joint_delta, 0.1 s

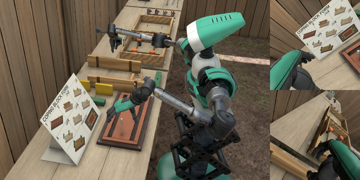R joints 78 53 -52 65 31 -115 97, 539 -547 165, 0 -1 -100, -27 -96 1, 40, tips 15 19 124, 24 74 125, 6 74 125, -10 40 66, -22 39 60. L joints 123 82 -93 103 94 -74 8, 496 373 282, 0 0 -100, -97 25 0, 96, tips 15 12 123, 21 -106 124, 4 -106 125, -13 -107 122, -28 -104 102. Torso joints 248. Base. Camera 526 1413 1148, -6 -82 -56, -100 6 3

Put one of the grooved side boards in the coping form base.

R463501506508505517527499t500500500r500499499l500500500 L500500500501500500501500 B500500500
